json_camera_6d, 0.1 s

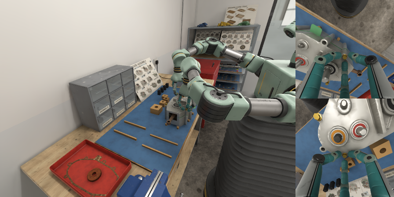R 206 -43 975, 6 88 47, -100 2 9, 21, tips 0 -18 146, 16 9 147, -16 9 146. L 220 53 795, 6 88 47, 50 39 -78, 21, tips 0 19 147, 16 -9 147, -16 -9 147. Base. Camera 567, -6 -88 -47
{"right": {"position": [0.206, -0.043, 0.975], "rotation": [-0.065, 0.475, -0.878, -0.996, 0.022, 0.085], "gripper": 0.021, "thumb": [0.000, -0.018, 0.146], "index": [0.016, 0.009, 0.147], "middle": [-0.016, 0.009, 0.146]}, "left": {"position": [0.220, 0.053, 0.795], "rotation": [0.866, -0.278, 0.415, 0.497, 0.386, -0.777], "gripper": 0.021, "thumb": [0.000, 0.019, 0.147], "index": [0.016, -0.009, 0.147], "middle": [-0.016, -0.009, 0.147]}, "base": [0.000, 0.000, 0.000]}

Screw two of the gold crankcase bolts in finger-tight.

{"right": {"position": [0.206, -0.043, 0.976], "rotation": [-0.056, 0.474, -0.879, -0.997, 0.027, 0.078], "gripper": 0.021, "thumb": [0.000, -0.018, 0.146], "index": [0.016, 0.009, 0.147], "middle": [-0.016, 0.009, 0.147]}, "left": {"position": [0.220, 0.052, 0.796], "rotation": [0.860, -0.284, 0.424, 0.508, 0.382, -0.772], "gripper": 0.022, "thumb": [0.000, 0.019, 0.147], "index": [0.015, -0.008, 0.147], "middle": [-0.016, -0.009, 0.146]}, "base": [0.000, 0.000, 0.000]}
